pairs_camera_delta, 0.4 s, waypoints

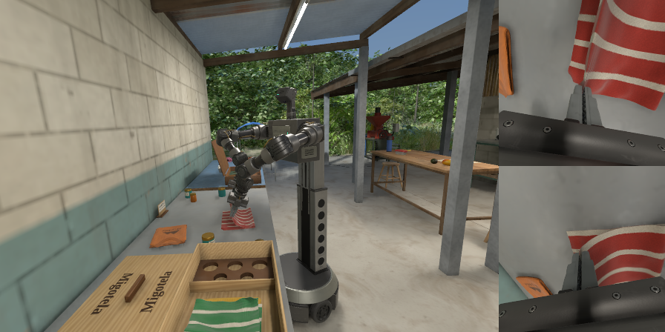R -116 222 1582, -32 95 2, 94 31 14, 2. L -95 272 1318, -34 90 29, 94 31 13, 2. Base. Camera 602, -5 -98 -19

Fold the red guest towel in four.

R: position x=-19 y=+27 z=+3 rotation rx=-0.2 ry=-0.7 rz=+3.3 grip=-1 | L: position x=-21 y=+27 z=+3 rotation rx=-0.3 ry=-0.6 rz=+2.9 grip=-2
